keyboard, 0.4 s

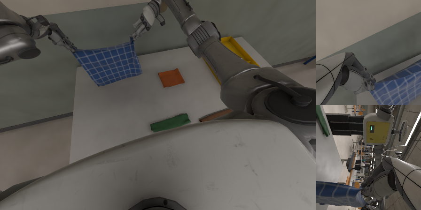R -126 337 558, -82 50 -28, 14 -30 -94, 0, tips 17 41 136, 27 55 136, 8 52 136, -11 47 60. L -409 333 461, 17 97 15, 32 9 -94, 0, tips 17 -42 136, 27 -52 135, 8 -52 136, -11 -47 60. Base. Camera 1462, 0 90 43, 100 0 0

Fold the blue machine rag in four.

L> d1 f1
